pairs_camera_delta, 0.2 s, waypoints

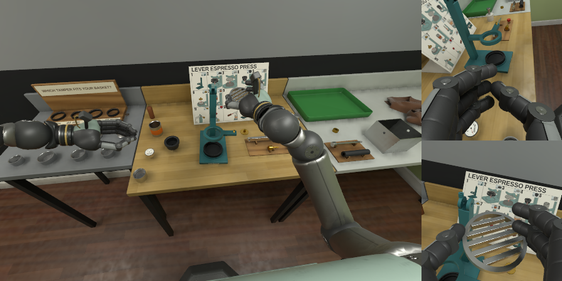R 100 -160 566, -25 -55 80, 93 -36 4, 57, tips 0 -42 144, 23 33 146, 0 33 146, -23 49 147. L -265 -14 554, 84 0 54, 28 86 -43, 0, tips 0 7 144, 23 -3 146, 0 -7 147, -23 -2 146. Base. Camera 641, 0 -67 -74

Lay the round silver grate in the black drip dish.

R: position x=+19 y=+17 z=+11 rotation rx=-1.3 ry=-0.3 rz=-0.6 grip=-15 thumb thumb_x=+0 thumb_y=+12 thumb_z=-1 index index_x=+0 index_y=+0 index_z=+0 middle middle_x=+0 middle_y=+0 middle_z=+0 ring ring_x=+0 ring_y=-17 ring_z=-1 | L: position x=-1 y=+1 z=-1 rotation rx=-0.2 ry=-0.7 rz=-0.3 thumb thumb_x=+0 thumb_y=-2 thumb_z=-1 index index_x=+0 index_y=+0 index_z=+0 middle middle_x=+0 middle_y=+3 middle_z=-1 ring ring_x=+0 ring_y=+0 ring_z=+0 | base forward=+0 left=+0 turn_left=+0.0
